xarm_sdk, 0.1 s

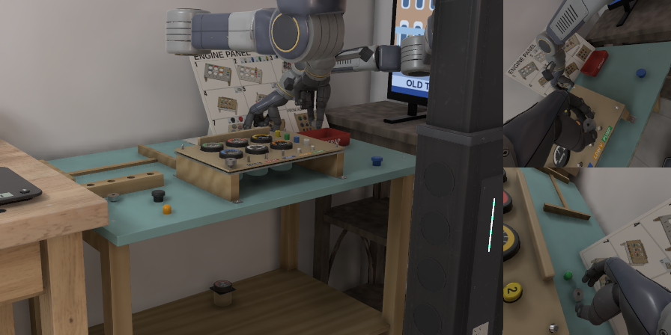R 658 -144 41, 0 0 -100, 77 64 0, 38, tips 15 20 124, 24 74 126, 6 73 125, -10 40 66, -22 39 60. L 381 -92 146, -1 1 -100, -87 49 1, 18, tips 15 -30 125, 24 -63 125, 6 -64 125, -10 -43 56, -22 -41 51. Base. Camera -844 1020 500, 77 -58 -27, -60 -80 1
right.set_servo_cartesian([657.9, -144.2, 41.5, 179.9, -0.1, 130.0])
right.set_gripper_position(339)
right.move_thumb(15.0, 20.3, 124.0)
right.move_index(23.6, 73.6, 125.5)
right.move_middle(6.4, 73.5, 125.2)
right.move_ring(-9.9, 40.4, 66.3)
right.move_little(-21.7, 39.1, 60.1)
left.set_servo_cartesian([380.8, -91.9, 145.7, 179.6, 0.1, -119.6])
left.set_gripper_position(161)
left.move_thumb(15.4, -30.0, 124.6)
left.move_index(23.8, -62.9, 125.1)
left.move_middle(5.6, -63.6, 125.3)
left.move_ring(-10.5, -43.2, 55.6)
left.move_little(-21.9, -41.5, 51.1)
base.move(0.0, 0.0, 0.0)

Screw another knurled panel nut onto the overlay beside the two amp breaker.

right.set_servo_cartesian([657.9, -144.2, 41.7, 179.9, -0.1, 130.0])
right.move_thumb(15.4, 20.6, 123.9)
right.move_index(23.6, 74.1, 125.3)
right.move_middle(6.4, 73.2, 125.7)
right.move_ring(-10.0, 40.5, 66.4)
right.move_little(-21.5, 39.1, 60.1)
left.set_servo_cartesian([378.8, -136.6, 137.8, 179.9, 0.0, -119.7])
left.set_gripper_position(30)
left.move_thumb(15.5, -39.1, 121.7)
left.move_index(23.3, -59.8, 124.2)
left.move_middle(5.6, -58.5, 123.3)
left.move_ring(-10.2, -42.9, 55.7)
left.move_little(-21.3, -41.0, 51.6)
